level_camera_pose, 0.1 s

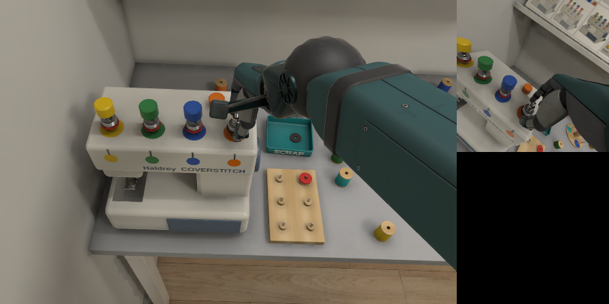R 28 423 355, -20 98 1, -10 -3 99, 22, tips 15 21 124, 15 72 126, 7 44 74. Base. Camera 687, 3 82 57, 100 -4 0
R507606339480598501490497599022t500500500i500500500m500500500 B500500500

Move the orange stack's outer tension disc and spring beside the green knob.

R507606339480598501490497599017t500505500i500494500
